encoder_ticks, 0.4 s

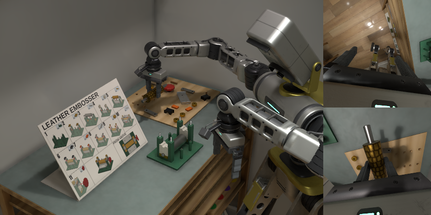R joints 81 88 -76 88 89 -96 -37, 367 -541 126, -1 0 -100, 61 -80 0, 40. L joints 123 45 -96 111 -63 97 -113, 369 164 264, 0 0 -100, 0 -100 0, 110. Torso joints 414. Base. Camera 862 1045 1045, -27 -81 -51, -95 32 -1
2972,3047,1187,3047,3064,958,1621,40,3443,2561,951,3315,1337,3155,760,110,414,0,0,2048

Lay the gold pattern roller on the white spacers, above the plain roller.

2976,3023,1225,3227,3089,916,1834,29,3443,2564,951,3318,1336,3154,760,110,415,0,0,2048
